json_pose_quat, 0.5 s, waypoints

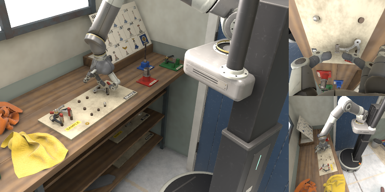R 557 267 61, 5 -18 -98, 95 31 -1, 28, tips 0 -27 158, 30 125 157, 0 25 160, -30 122 159. Base. Camera -490 849 768, 66 -52 -54, -61 -80 2
{"arm": {"position": [0.557, 0.267, 0.061], "rotation": [0.071, 0.586, 0.805, -0.058], "gripper": 0.028, "thumb": [0.000, -0.027, 0.158], "index": [0.030, 0.125, 0.157], "middle": [0.000, 0.025, 0.160], "ring": [-0.030, 0.122, 0.159]}, "base": [0.000, 0.000, 0.000]}

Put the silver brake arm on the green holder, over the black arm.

{"arm": {"position": [0.557, 0.267, 0.039], "rotation": [0.076, 0.587, 0.804, -0.055], "index": [0.030, 0.124, 0.157], "ring": [-0.030, 0.125, 0.157]}}
